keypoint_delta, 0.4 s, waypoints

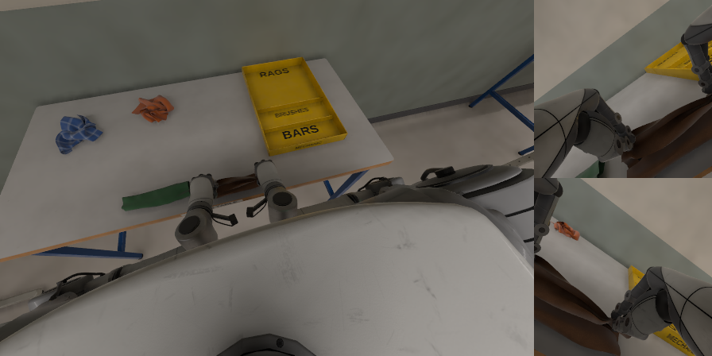R -26 597 303, -14 91 39, -22 -41 88, 0, tips 17 40 136, 26 53 135, 6 52 136, -11 46 60. L -190 583 249, -7 91 41, 22 41 -88, 0, tips 18 -44 134, 26 -50 134, 6 -51 134, -11 -46 60. Base. Camera 1461, 0 90 44, 100 0 0

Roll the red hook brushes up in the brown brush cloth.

R501502493500499504500498504t503522492i497490496m499491495r500500500 L501501494499499502499499502t505459476i493518490m498517489r500500500 B500500500
